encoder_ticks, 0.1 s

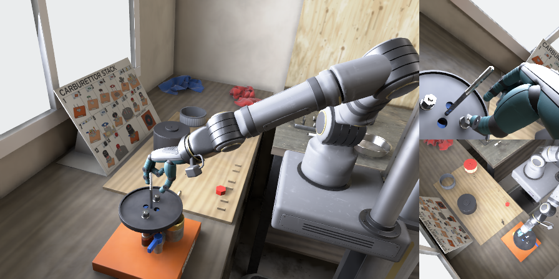R joints -106 39 -69 114 -3 18 68, 445 284 996, 19 10 -98, 97 -18 17, 15, tips 13 20 104, 13 59 105, 5 36 62. Torso joints 586. Base. Camera 209 779 1430, 21 -84 -49, -95 -29 9
847,2494,1263,3348,2013,2250,2819,15,13,20,104,13,59,105,5,36,62,586,0,0,2048

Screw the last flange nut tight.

891,2434,1309,3349,1999,2243,2760,12,13,21,104,13,56,104,5,37,63,586,0,0,2048
